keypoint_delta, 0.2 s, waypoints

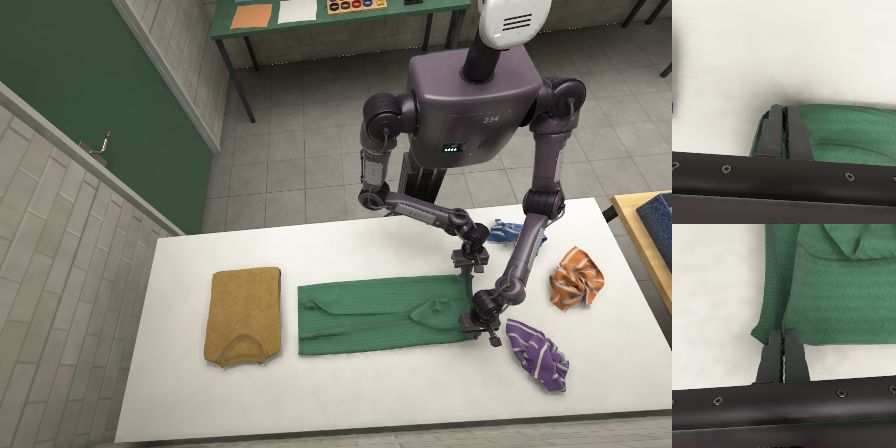R 378 1158 361, 4 95 -31, -100 2 -7, 2. L 366 1160 144, 4 95 -30, -100 2 -7, 3. Base. Camera 2014, -8 89 45, 100 9 0

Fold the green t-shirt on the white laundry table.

R475474499501498500510499501 L475473499511500501502499500
